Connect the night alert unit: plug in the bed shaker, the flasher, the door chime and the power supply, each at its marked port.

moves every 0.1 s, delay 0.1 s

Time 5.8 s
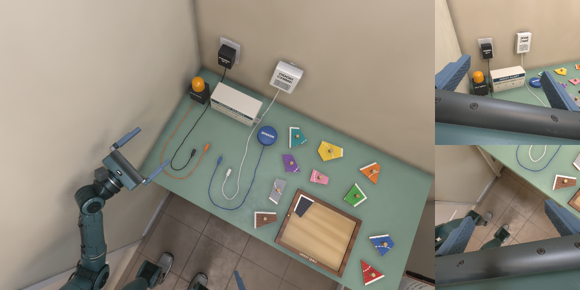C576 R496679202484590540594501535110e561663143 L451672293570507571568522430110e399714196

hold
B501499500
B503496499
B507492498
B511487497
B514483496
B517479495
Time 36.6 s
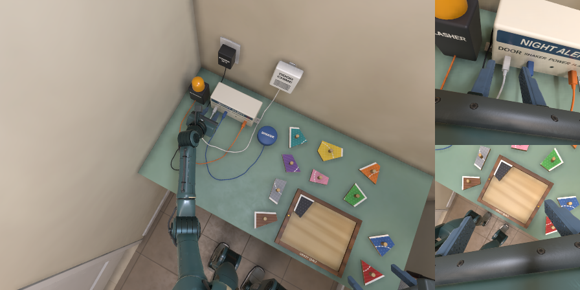C576 R598679210489590542597501524110e656663143 L490744346535561571590500456039e471707230

L479499458501497499500
L478501456500497500500e485509454
L477502455500497500500e485506454
L478503457501497499500e488504455
L479505459
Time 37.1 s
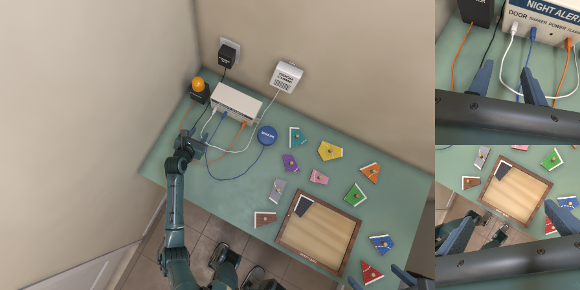C576 R598679210489590542597501524110e656663143 L477743321532560573592500460044e463713206

L481508463500498500500
L484512469500498500500
L488513476
L492510484
L495507491
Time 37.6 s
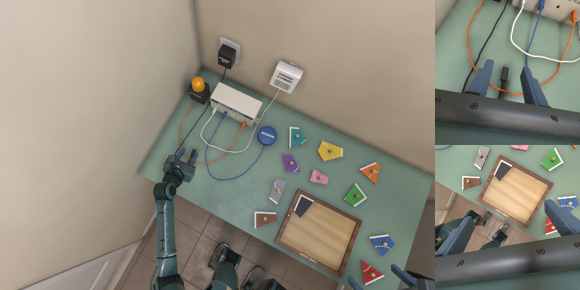C576 R598679210489590542597501524110e656663143 L467747302529560575593499464044e460713187

L498503497
hold
hold
L502504502500499500479
L503508505
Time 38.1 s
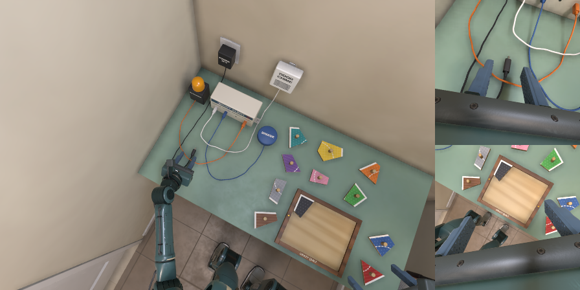C576 R598679210489590542597501524110e656663143 L466749300530560575593499464044e459713184

L505514509
L507517512
L506516511
L504513508500499500500
L502510505
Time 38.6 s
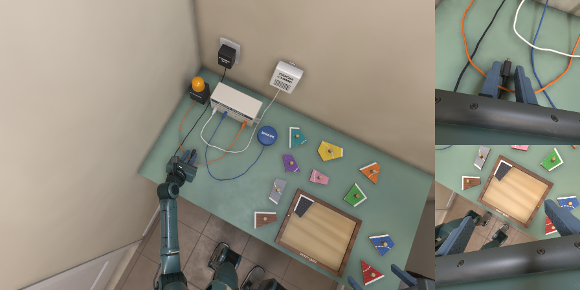C576 R598679210489590542597501524110e656663143 L469756305529560575593499464023e462714189

L501508503
hold
L500502501500500500477
hold
hold
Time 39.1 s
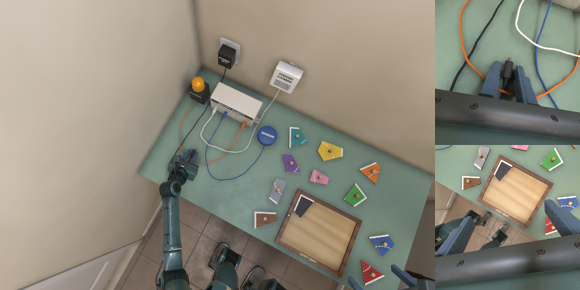C576 R598679209489590542597501524110e656663143 L469759306528559575594499465023e463715191

hold
hold
hold
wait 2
L503496502
L505489503e498499502
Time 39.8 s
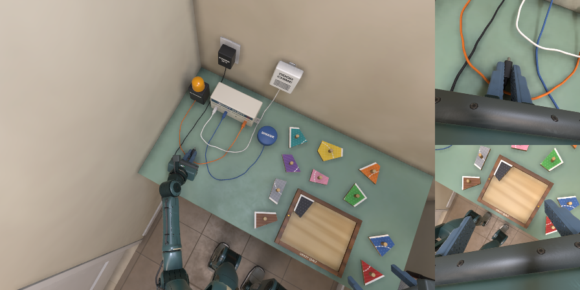C576 R598679210489590542597501524110e656663143 L469759306528559575594499465012e463715191

L509477506
L513470508
L522470514500501500500
L530477520500502500500
L537487524500503500500
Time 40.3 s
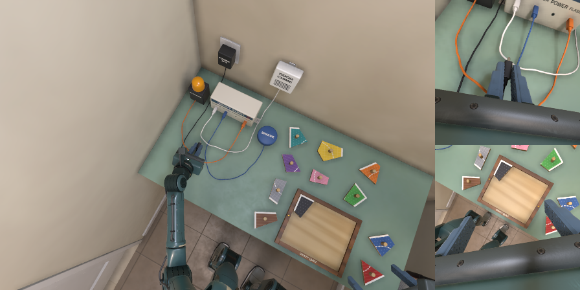C576 R598679210489590542597501524110e656663143 L478746312529560575593499464012e465715194

L541495527500504500500
L544498528500504500500e519500530
L543499528500504500500
L538501525501503500500
L533503523501503500500
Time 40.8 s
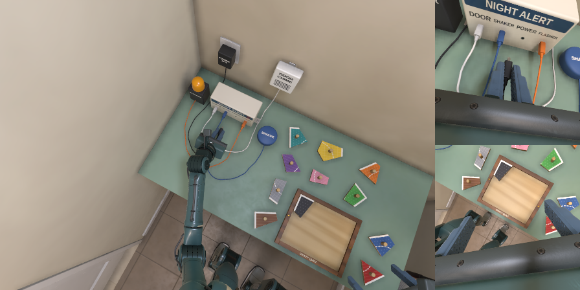C576 R598679210489590542597501524110e656663143 L500744327534560573591499458012e476716210

L524509519
L515513516
L508514511
L504511508
L502506504
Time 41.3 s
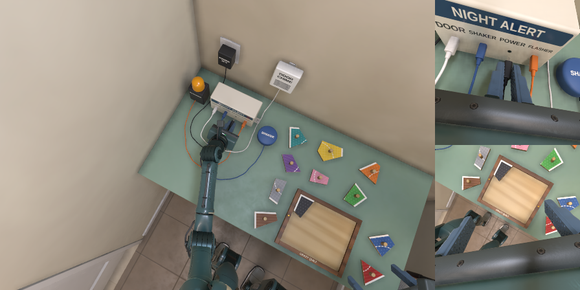C576 R598679210489590542597501524110e656663143 L510750335536559572590500456012e484714220

hold
hold
L501501502
L502501504
L503500505
L503500505
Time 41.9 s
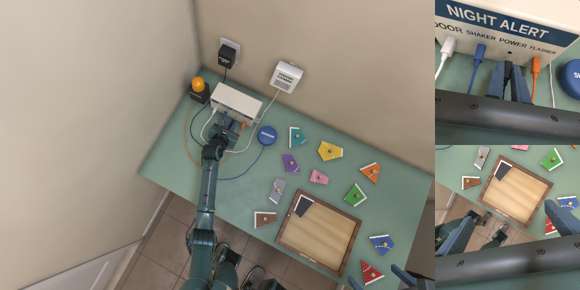C576 R598679210489590542597501524110e656663143 L511751337536559572590500456012e485713222

L503500506
L503500507
L503500507
L504500507
L504500509
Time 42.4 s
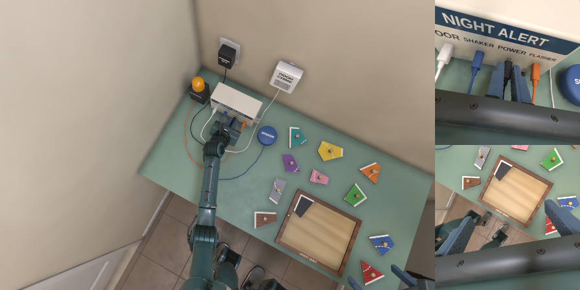C576 R598679209489590542597501524110e656663143 L512751339536559572590500456012e486712225

L505500510
L505500511
L504500508
L504500508501500499500
hold
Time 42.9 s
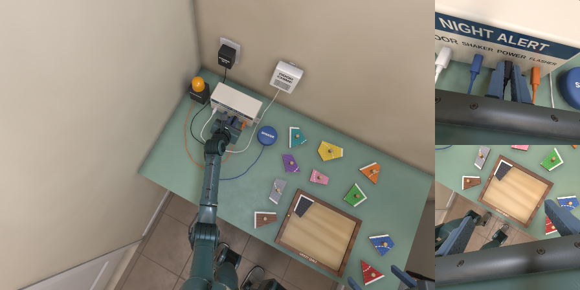C576 R598679209489590542597500524110e656663143 L513751341536560571590499456012e487711227

L502500504e497499502
L500500501
L500500500
L500500499
hold
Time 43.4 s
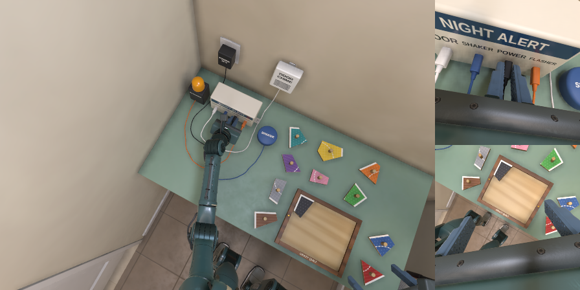C576 R598679210489590542597501524110e656663143 L513751341536559572590499456012e486711227

hold
L500500499500500500513
hold
hold
hold
L499498499
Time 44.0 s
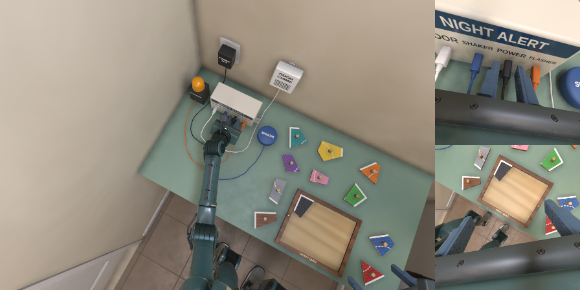C576 R598679210489590542597501524110e656663143 L513751340536559572590499456025e486711226

L498494496
L496488492
L494482488
L491477484500500500535
L489475479
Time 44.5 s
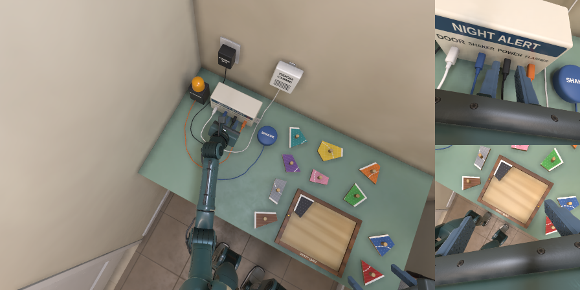C576 R598679210489590542597501524110e656663143 L510745336536559572590499456026e484713223

L488473475e495507478
L486472472e500507477
L485473472
L487475475
L490481480
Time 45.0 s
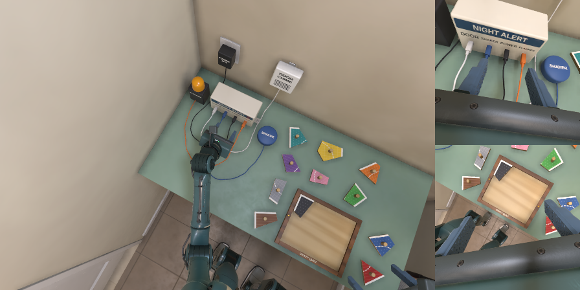C576 R598679210489590542597501524110e656663143 L503730322536559572590499456060e482716211

L494488488
L497494494
hold
hold
L500500500
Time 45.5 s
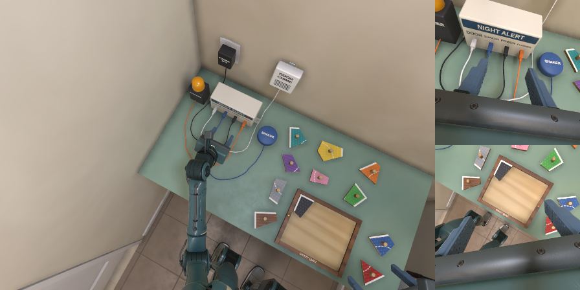C576 R598679210489590542597501524110e656663143 L501725317536559572590499456060e480717207

hold
hold
hold
hold
hold
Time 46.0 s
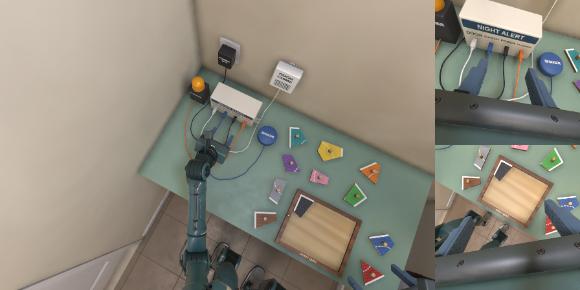C576 R598679210489590542597501524110e656663143 L501725317536559572590499456060e480717207

hold
hold
hold
hold
hold
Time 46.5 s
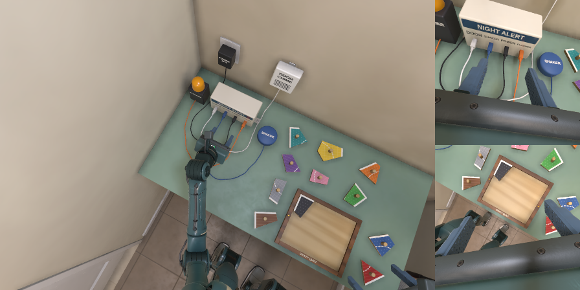C576 R598679210489590542597501524110e656663143 L501725317536559572590499456060e480717207

done
